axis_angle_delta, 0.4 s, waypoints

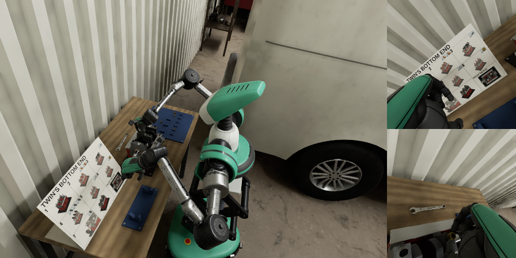R 513 -37 177, 1 0 -100, 74 -67 1, 9, tips 16 30 107, 18 64 108, 7 44 68, -10 40 61, -22 40 54. L 380 340 282, 0 1 -100, -100 1 0, 22, tips 15 -21 124, 15 -72 125, 6 -43 74, -10 -40 66, -21 -39 60. Base. Camera 96 935 1112, 9 -77 -63, -96 -23 14

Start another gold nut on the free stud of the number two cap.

right position: 0.0 -0.2 1.1; rotation: 0.01 0.02 1.00 0.5; gripper: 1.0; thumb: 0.2 -0.2 0.0; index: 0.0 0.1 0.0; middle: 0.0 -0.1 0.5; ring: 0.0 0.0 0.3; little: 0.0 -0.1 0.4
left position: 0.0 0.0 0.0; thumb: 0.0 0.0 0.0; index: 0.0 0.0 0.0; middle: 0.0 0.0 -0.1; ring: 0.0 0.0 0.0; little: 0.0 0.0 0.0
base: 0.0 0.0 0.0
